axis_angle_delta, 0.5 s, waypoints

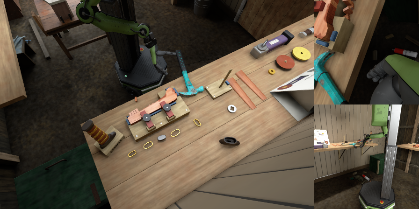R 408 -363 862, 90 21 -39, -14 -70 -70, 96, tips 16 -12 123, 21 105 125, 4 106 126, -12 106 122. Base. Camera 578 -959 1623, -17 40 -90, 93 38 -1

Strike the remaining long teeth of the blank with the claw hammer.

position: 3.5 7.1 -3.5; rotation: 0.62 -0.76 0.19 17.6; thumb: 0.0 0.0 0.0; index: 0.0 0.1 0.0; middle: 0.0 -0.1 0.0; ring: 0.0 0.0 0.0
base: 0.0 0.0 0.0
